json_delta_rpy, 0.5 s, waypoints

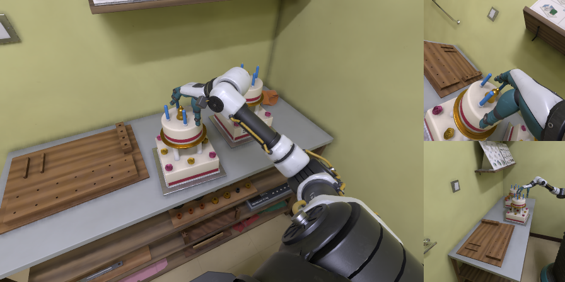R 541 -362 306, 33 14 -93, 92 18 35, 96, tips 15 -13 123, 21 103 125, 3 106 125, -13 107 122, -28 104 102. Base. Head -41 44. Camera 53 -60 717, 54 -47 -70, -66 -76 0

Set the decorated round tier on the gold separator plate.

{"arm": {"position": {"x": -0.2, "y": -0.7, "z": 47.1}, "rotation": {"roll": 0.0, "pitch": 0.1, "yaw": 0.0}, "thumb": {"thumb_x": 0.1, "thumb_y": -0.9, "thumb_z": -0.6}, "index": {"index_x": 0.1, "index_y": 3.4, "index_z": -1.4}, "middle": {"middle_x": 0.1, "middle_y": -0.3, "middle_z": -0.1}, "ring": {"ring_x": 0.4, "ring_y": 0.7, "ring_z": -0.1}, "little": {"little_x": 0.4, "little_y": -0.5, "little_z": 0.0}}, "base": {"forward": 0.0, "left": 0.1, "turn_left": 0.0}, "head": {"pan": 0.1, "tilt": 0.0}}
